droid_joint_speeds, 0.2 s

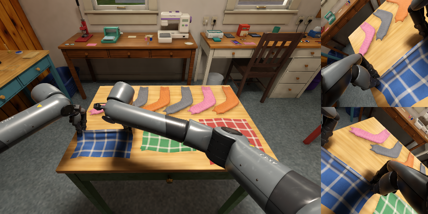R joints 62 11 -59 77 41 -90 70, 585 103 171, -31 2 -95, 95 -2 -31, 0, tips 16 40 124, 24 52 125, 6 51 125, -14 42 56. L joints 41 67 -45 100 65 -70 31, 600 305 171, -29 4 -96, -95 13 30, 0, tips 16 -36 125, 24 -50 125, 6 -49 125, -14 -43 56. Torso joints 589. Base. Head -5 41. Camera 134 -7 687, 75 -7 -66, -9 -100 0

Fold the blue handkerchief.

[0.10, -0.13, 0.04, -0.47, 0.17, 0.15, -0.23, 1.00, 0.000, 0.000, 0.000, 0.000, 0.000, 0.000, 0.000, 0.000, 0.000, 0.000, 0.000, 0.000, 0.22, -0.29, -0.12, -0.45, 0.06, -0.12, -0.18, 1.00, 0.000, 0.000, 0.000, 0.000, 0.000, 0.000, 0.000, 0.000, 0.000, 0.000, 0.000, 0.000, 0.000, 0.000, 0.000, 0.00, 0.00, 0.00]
